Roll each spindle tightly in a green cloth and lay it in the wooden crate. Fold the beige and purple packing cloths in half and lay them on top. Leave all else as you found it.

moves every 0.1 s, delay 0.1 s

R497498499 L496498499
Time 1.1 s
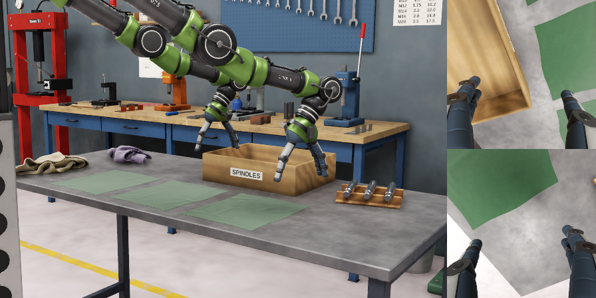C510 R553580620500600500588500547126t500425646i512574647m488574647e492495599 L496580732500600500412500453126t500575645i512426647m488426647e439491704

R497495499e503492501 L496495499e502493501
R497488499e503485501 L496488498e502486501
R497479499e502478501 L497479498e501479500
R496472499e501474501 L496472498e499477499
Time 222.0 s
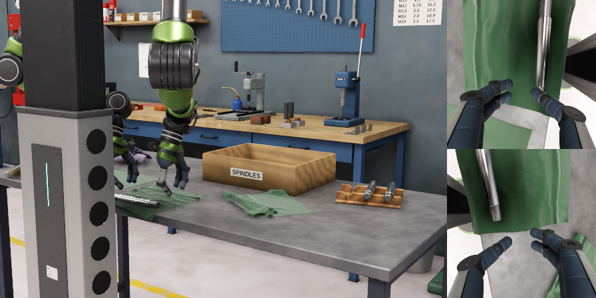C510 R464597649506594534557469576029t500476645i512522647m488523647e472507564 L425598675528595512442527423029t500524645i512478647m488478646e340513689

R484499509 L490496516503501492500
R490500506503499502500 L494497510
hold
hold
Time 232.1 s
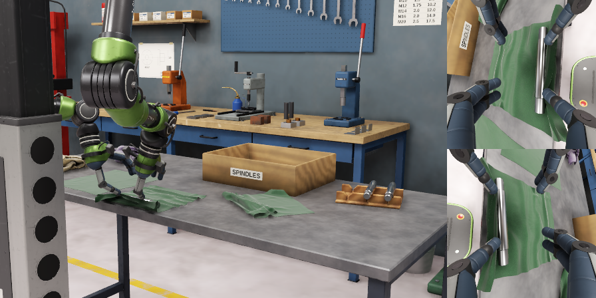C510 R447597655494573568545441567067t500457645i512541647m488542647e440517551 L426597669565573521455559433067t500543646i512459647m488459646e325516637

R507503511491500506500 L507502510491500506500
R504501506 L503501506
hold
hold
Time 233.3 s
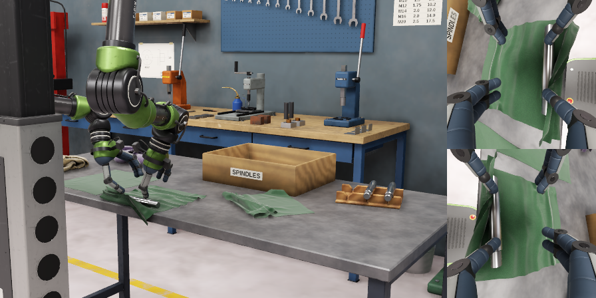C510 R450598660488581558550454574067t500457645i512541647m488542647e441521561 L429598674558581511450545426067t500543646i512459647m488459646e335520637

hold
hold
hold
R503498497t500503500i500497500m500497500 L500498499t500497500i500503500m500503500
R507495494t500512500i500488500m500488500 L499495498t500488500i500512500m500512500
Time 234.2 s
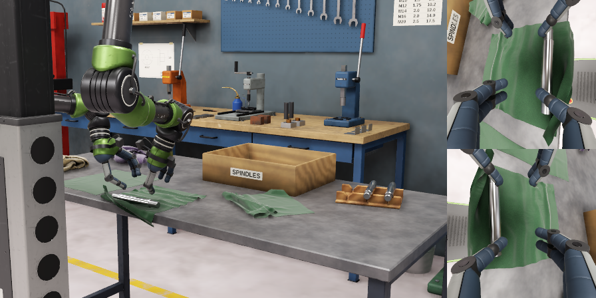C510 R454596657488581557549455574042t500470646i512529647m488529647e438520561 L429595673557581511450545426043t500531646i512471647m488471647e334519637

R528498482488505493500t500509498i500492498m500493499 L506498490502495513500t500496499i500503499m500502500
R529500482486506492500t500505500i500496500m500495500 L508500490502495515500t500487497i500511498m500510498
R530501482486506492500t500508499i500493499m500494499 L509501489501495516500t500504502i500498501m500498501
R530500482486506492500t500500501i500499501m500499501 L508501489501495516500m500498501
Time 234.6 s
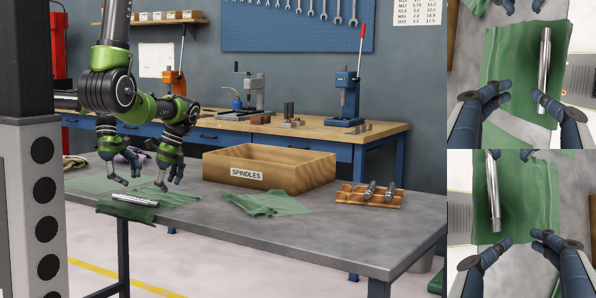C510 R463595651497588547551461577026t500478645i512521646m488522646e437520562 L430595670545588515448539424025t500521643i512478645m488477645e335521642

R529500482486506492500t500504499i500496499m500496499 L508501489501495516500
R528501482487506493500t500510497i500492498m500491498 L508501489501495516500
R527501483487506493500t500499500i500501500m500499500 L508501490501495515500
R525501484488505493500t500496502i500503501 L507501491501496513500
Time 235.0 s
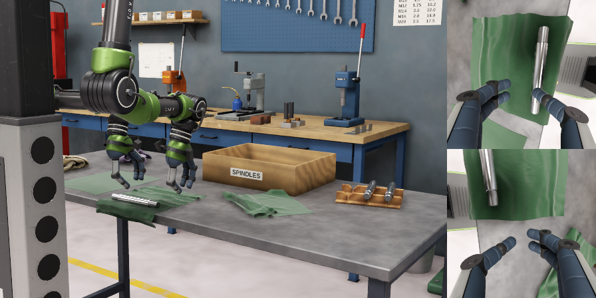C510 R473595645507594533553468579014t500485643i512516645m488516645e437521565 L432596667527595518446531422035t500527645i512475646m488474647e343523648

R520501487490504494500 L505501492501497511500
R515501490493503496500t500497501 L504501494501497508500
R509500494496502497500 L502500496501498505500
hold
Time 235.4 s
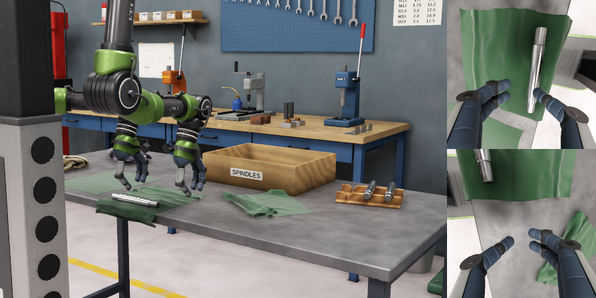C510 R480596640514596523555473579023t500479646i512520647m488519646e438522569 L434596664515597520446525420035t500527645i512475646m488474647e351524651

R500499498499501499500 L499500499500500501500
hold
hold
hold
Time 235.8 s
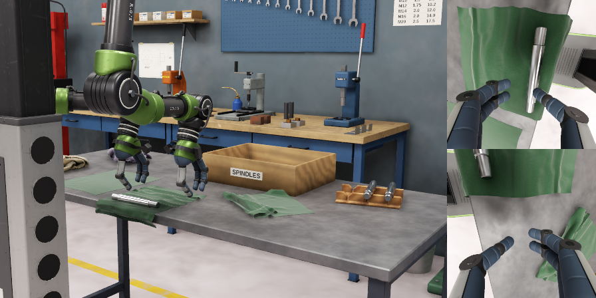C510 R480596640515597521555474579023t500479645i512520647m488520646e438522569 L434596664513597521446524420035t500527645i512475646m488474647e353524652

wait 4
R499500499 L499499498
R498500498 L498499497 B502500500
R497500496 L497500496 B504500500
R496500495 L496500495 B506500500
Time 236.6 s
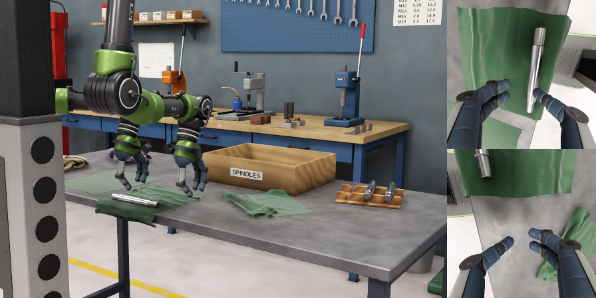C510 R480596640515597521555474579023t500479645i512520647m488520646e438522569 L434596664513597521446524420035t500527645i512475646m488474647e353524652

R495500494 L495500494 B507500500
R494500493 L494500493 B508500500
R492499491 L492500491 B509500500
R491499489 L491500489 B511500500
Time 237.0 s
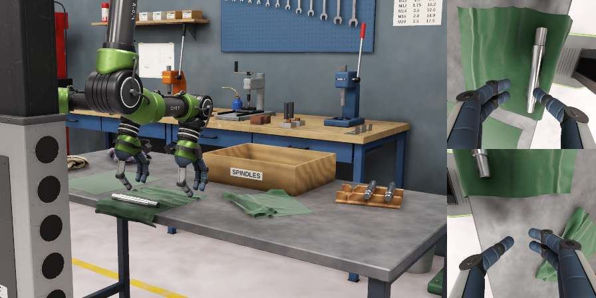C510 R481596640515597521555474579023t500479645i512520647m488520646e439522569 L434596664513597521446524420035t500527645i512475646m488474647e352524654

R490499487 L490500487 B512500500
R490500487 L490500487 B513500500
R489500486 L489500486 B514500500
R488500485 L488499485 B515500500
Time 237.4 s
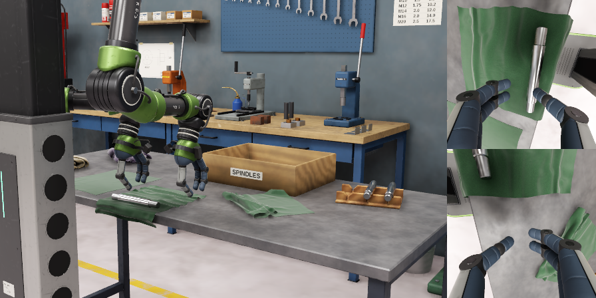C510 R480596640515597521555474579023t500479645i512520647m488520646e439521569 L434596664513597521446525420035t500527645i512475646m488474647e352524658

R488500484 L487500484 B516500500
R487500483 L487500484 B517500500
R487500483 L487500483 B517500500
R486500483 L486500483 B517500500
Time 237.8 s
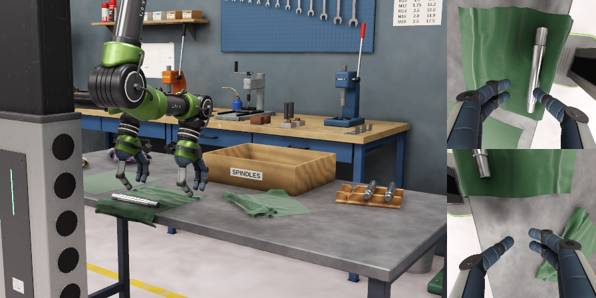C510 R481596640515597521555474579023t500479645i512520647m488520646e441519569 L434596665513597521446525420035t500527645i512475646m488474647e352523664

R486500482 L487499482 B518500500
R486500481 L486500482 B518499500
R486499482 L486500482 B518499500
R487499483 L486500482 B517500500
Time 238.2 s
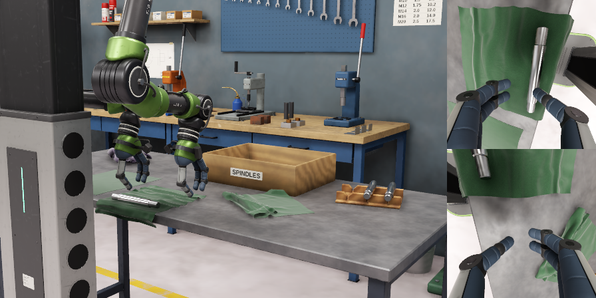C510 R481596640515597521555474579023t500479645i512520647m488520646e443516569 L434596665513597521446525420035t500527645i512475646m488474647e352522671

R486500482 L486499482 B517500500
R486500483 L486500483 B517500500
R486500484 L487500484 B517500500
R488500484 L488500484 B516500500
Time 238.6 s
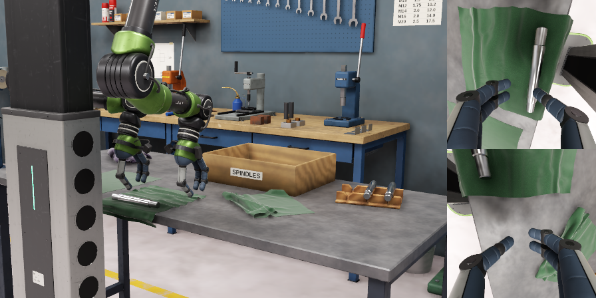C510 R481596640515597521555474579023t500479645i512520647m488520646e446513568 L434596664513597521446525420035t500527645i512475646m488474647e353521679

R489500485 L488500485 B514500500
R489500485 L489500486 B513500500
R490499486 L490500486 B512500500
R490499487 L490500488 B512500500
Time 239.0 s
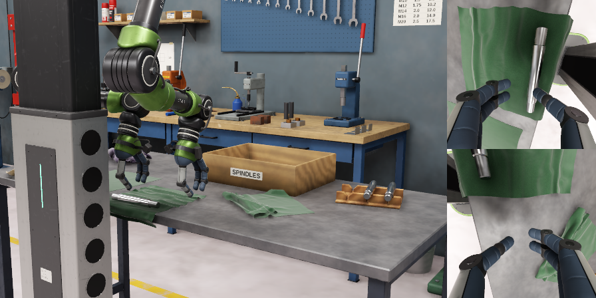C510 R480596640515597521555474579023t500479645i512520647m488520646e449510568 L434596664513597521446525420035t500527645i512475646m488474647e354520687

R492500490 L491500489 B510500500
R493500491 L492500491 B509500500
R494500493 L494500492 B507500500
R494500493 L495499493 B506500500
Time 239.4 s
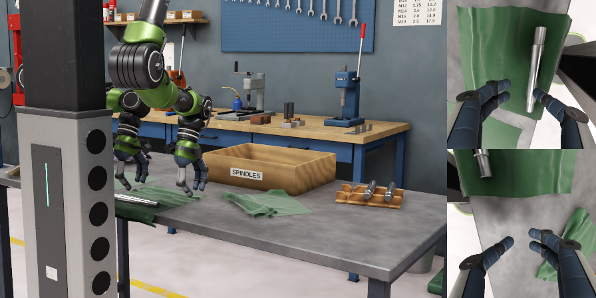C510 R480596640515597521555474579023t500479645i512520647m488520646e452507567 L434596664513597521446524420035t500527645i512475646m488474647e356520693

R495500495 L496499495 B504500500
R497500496 B503500500
L498500498
hold
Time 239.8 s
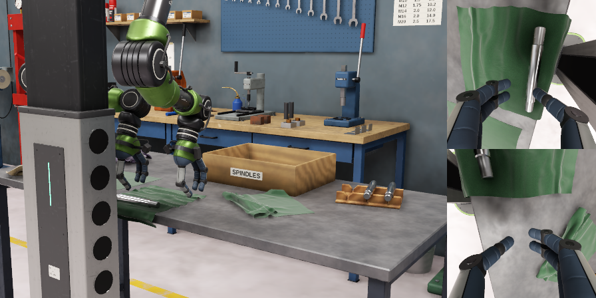C510 R480596640515597521555474579023t500479645i512520647m488520646e454506566 L434596664513597521446524420035t500527645i512475646m488474647e357520696

hold
hold
hold
R501500506 L500501500
R502500512 L501502499499500501500
